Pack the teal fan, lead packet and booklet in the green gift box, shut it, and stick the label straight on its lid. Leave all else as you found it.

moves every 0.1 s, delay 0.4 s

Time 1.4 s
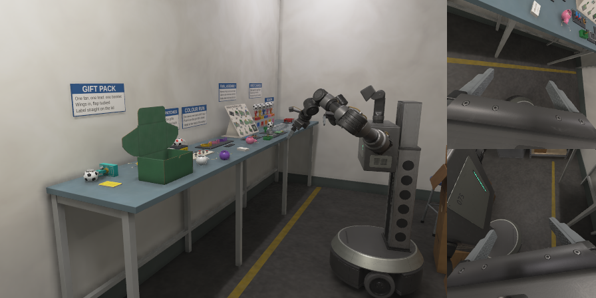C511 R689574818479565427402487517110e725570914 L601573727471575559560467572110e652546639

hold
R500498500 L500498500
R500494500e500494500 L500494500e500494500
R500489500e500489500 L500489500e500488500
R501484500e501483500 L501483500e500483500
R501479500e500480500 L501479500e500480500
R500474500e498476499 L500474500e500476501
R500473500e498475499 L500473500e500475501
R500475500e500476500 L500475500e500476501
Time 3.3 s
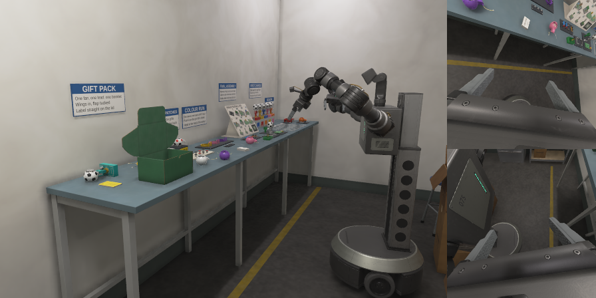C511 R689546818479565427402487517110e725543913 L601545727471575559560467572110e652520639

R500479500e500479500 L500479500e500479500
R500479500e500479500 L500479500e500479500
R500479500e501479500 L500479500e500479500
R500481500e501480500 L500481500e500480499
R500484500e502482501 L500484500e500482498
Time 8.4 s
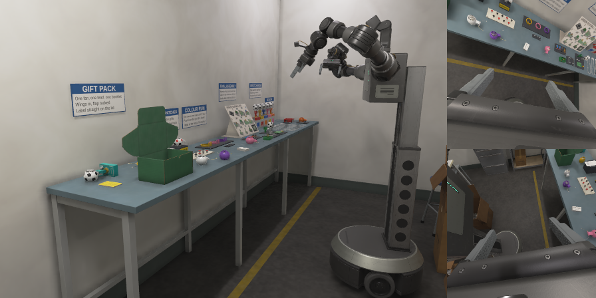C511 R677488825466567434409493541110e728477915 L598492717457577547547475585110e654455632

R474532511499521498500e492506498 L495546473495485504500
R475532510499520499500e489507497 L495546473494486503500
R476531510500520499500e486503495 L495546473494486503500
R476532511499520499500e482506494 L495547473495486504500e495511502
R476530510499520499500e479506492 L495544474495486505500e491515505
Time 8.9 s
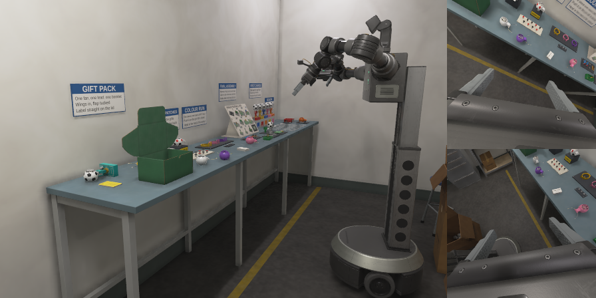C511 R662507832449569449429499571110e727483915 L595516703441576526524485596110e655464628

R477531510500520499500e476504490 L496544473495486504500
R477532510500520500500e474500489 L497543475495486503500
R477532510500521500500e472501487 L498527484497491502500
R477531511501520500500e469499485 L499509495
R479531511501520500500e467495482
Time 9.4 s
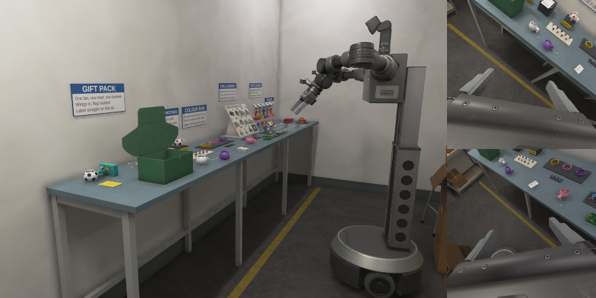C511 R649524838436570469459502591110e719486913 L592541689432573503499496600110e652472629

R480534512501520500500e466493479
R478532513502520500500e463491474
R478530513502519500500e463493473
R486519508501511500500e478494483
R496507503501504500500e490497493
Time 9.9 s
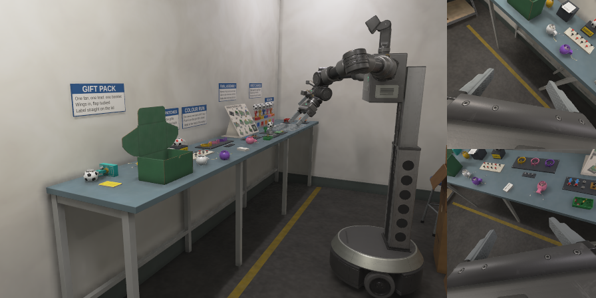C511 R637541843429571495495502600110e704486906 L591553682430571490486500599110e648478632

Re497498497
R502498500500500500500
hold
hold
L499500499
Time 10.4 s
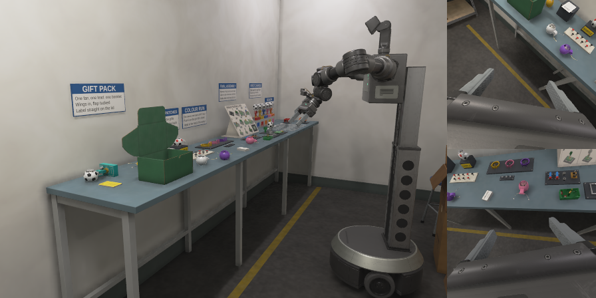C511 R629553848430570514520500598110e691483896 L591553682430571491486500599110e648478632

hold
hold
hold
hold
R500500501 L500500501
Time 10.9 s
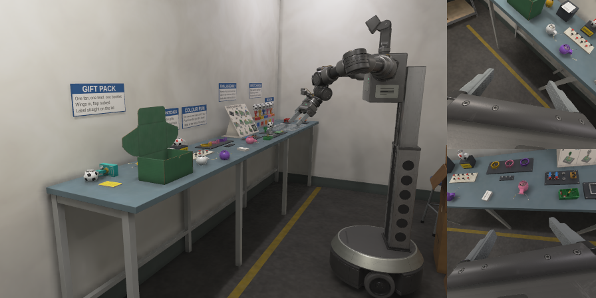C511 R629553848431571514520500598110e690483896 L591553682430571491486500599110e648478632

hold
R501500500
L501499500
hold
B503500501
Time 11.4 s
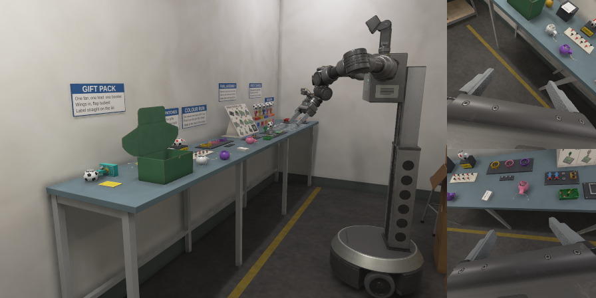C511 R629553849430570514520500598110e690483896 L591553682430571490486500599110e648478632

B512500504
B525500508
B537500512
B548501516
B556501519
